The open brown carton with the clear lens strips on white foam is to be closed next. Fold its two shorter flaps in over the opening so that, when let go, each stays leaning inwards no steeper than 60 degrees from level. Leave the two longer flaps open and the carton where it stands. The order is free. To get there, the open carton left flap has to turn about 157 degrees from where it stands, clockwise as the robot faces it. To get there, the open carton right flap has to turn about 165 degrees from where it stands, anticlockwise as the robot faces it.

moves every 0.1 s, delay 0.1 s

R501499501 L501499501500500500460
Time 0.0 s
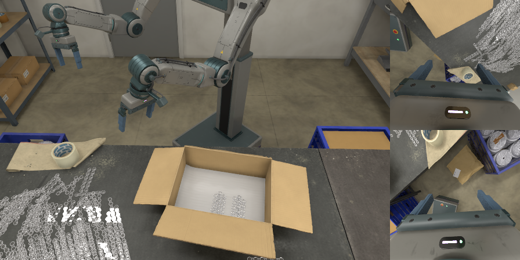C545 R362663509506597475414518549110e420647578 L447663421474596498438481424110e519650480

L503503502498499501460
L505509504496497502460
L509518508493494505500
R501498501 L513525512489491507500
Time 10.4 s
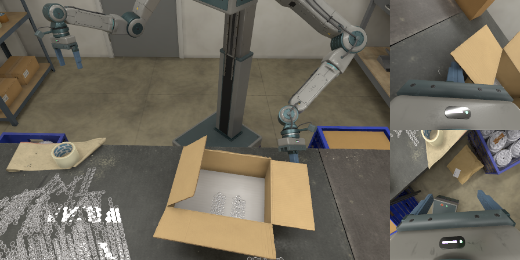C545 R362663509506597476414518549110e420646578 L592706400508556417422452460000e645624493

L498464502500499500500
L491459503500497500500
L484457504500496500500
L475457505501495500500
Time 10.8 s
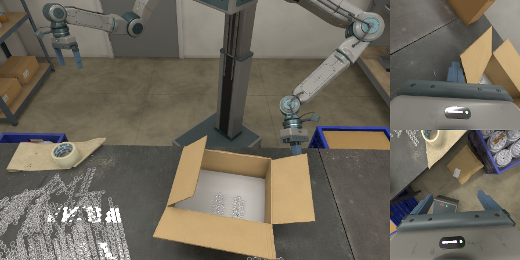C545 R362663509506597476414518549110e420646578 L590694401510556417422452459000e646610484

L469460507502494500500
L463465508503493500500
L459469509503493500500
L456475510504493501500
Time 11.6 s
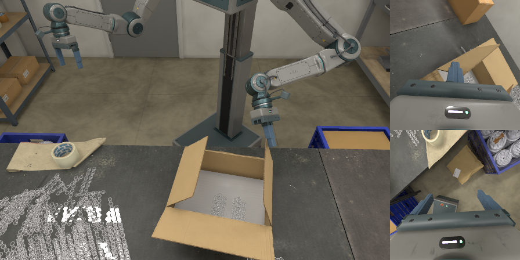C545 R362663509506597476414518549110e420646578 L560676406523563426432456441000e628639486

L456521508504495501500
L466525507502496501500
L476523506501497500500
L488514505
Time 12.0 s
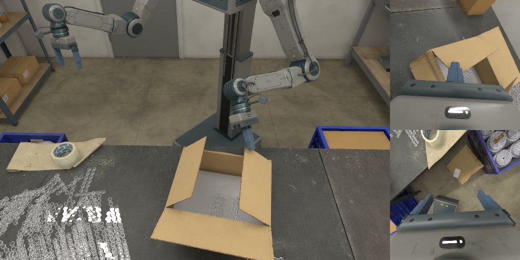C545 R362663509506597476414518549110e420646578 L547683407526566430436457436000e610658494

L496506503
hold
hold
hold
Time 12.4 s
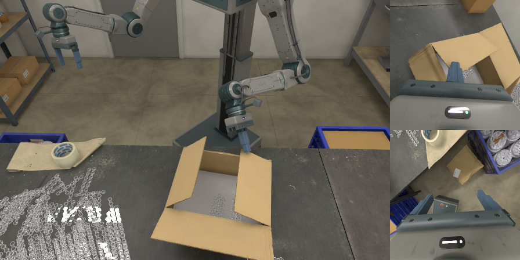C545 R362663509506597475414518549110e420646578 L545686408527566430436457436000e604663498

hold
hold
L501499501
L502499501
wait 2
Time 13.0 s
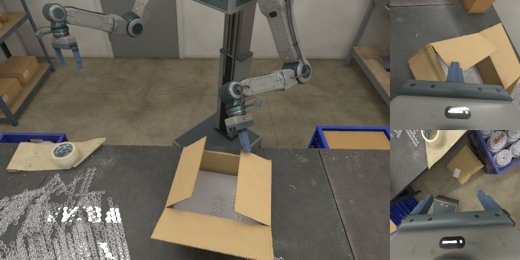C545 R362663509506597475414518549110e420646578 L545686408527566430436457436000e604663498

L500498501
hold
hold
L498489505
L495479510499500501540
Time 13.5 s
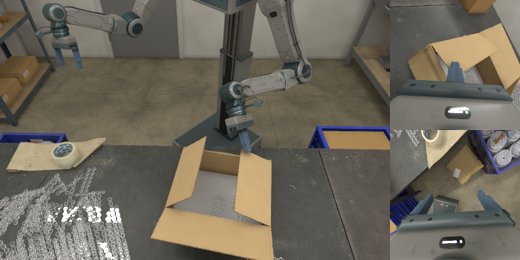C545 R362663509506597475414518549110e420646578 L545686408527566430436457436000e604663498

L491467518498500500540
L488460524497500499540
L484456531497500499540
L482456535497500499540
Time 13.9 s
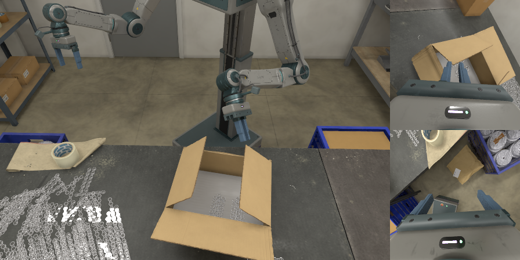C545 R362663509506597476414518549110e420646578 L541673415526564428436456437038e600665499

L480459538497500499540
L479462540496499499540
L478468541496499499532
L479472540
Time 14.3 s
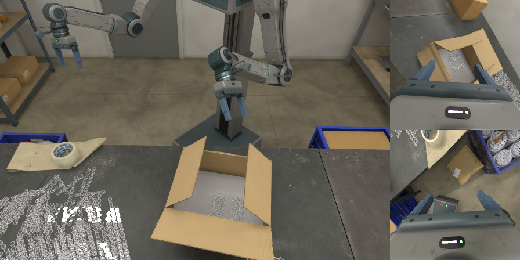C545 R362663509506597476414518549110e420646578 L534661427527561426436454439107e589671507

L482479534498500499500
L487485526498500499500
L493492515
hold
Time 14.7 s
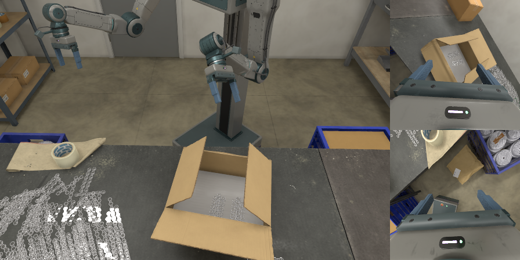C545 R362663509506597475414518549110e420646578 L527653439528559424435453440109e566678526

hold
hold
hold
L501499501
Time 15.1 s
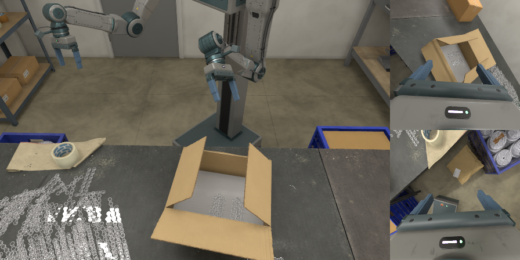C545 R362663509506597475414518549110e420646578 L527654439528559424435453440109e565678527

hold
L500499502
hold
hold
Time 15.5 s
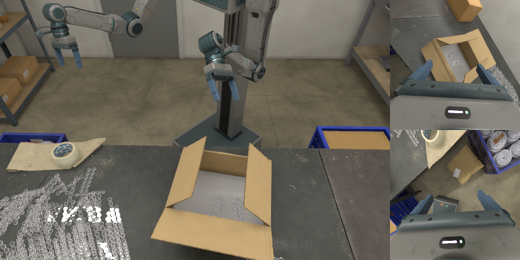C545 R362663509506597475414518549110e420646578 L527654440528559424435453440109e565678527

hold
hold
hold
hold
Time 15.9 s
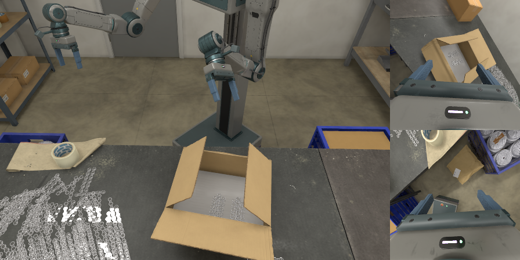C545 R362663509506597475414518549110e420646578 L527654440528559424435453440109e565678527

hold
hold
hold
hold
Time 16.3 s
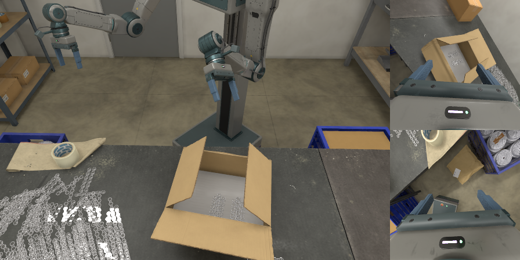C545 R362663509506597475414518549110e420646578 L527654440528559424435453440109e565678527

done
